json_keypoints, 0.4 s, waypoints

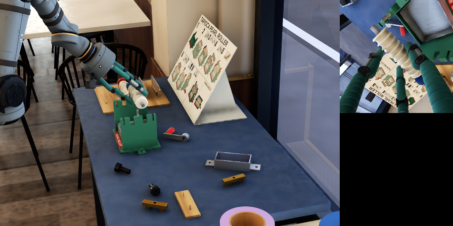R 596 112 167, 69 1 -72, -72 -1 -69, 55. Base. Camera 317 -1519 880, 21 88 -43, 97 -24 -4
{"arm": {"points": [512.7, 111.1, 254.1, 622.8, 112.4, 193.4, 568.6, 111.5, 141.4]}, "base": [0.0, 0.0, 0.000]}

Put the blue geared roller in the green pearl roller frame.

{"arm": {"points": [514.6, 108.0, 249.6, 622.4, 109.7, 187.1, 574.5, 109.3, 140.4]}, "base": [0.0, -0.2, 0.000]}
